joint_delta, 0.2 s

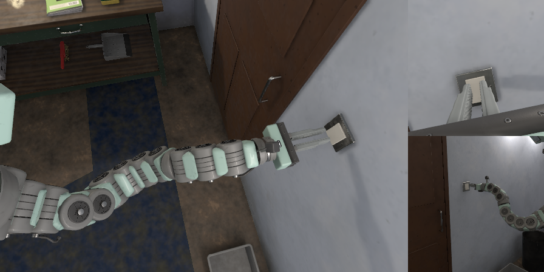R joints 30 14 -24 26 -19 -19 -25, 872 -176 1316, 98 -21 0, -21 -98 0, 16. Torso joints 316. Base. Camera 460 -243 1916, 20 31 -93, 89 -44 4

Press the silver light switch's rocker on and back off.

R463488495527493482460540 B500500500
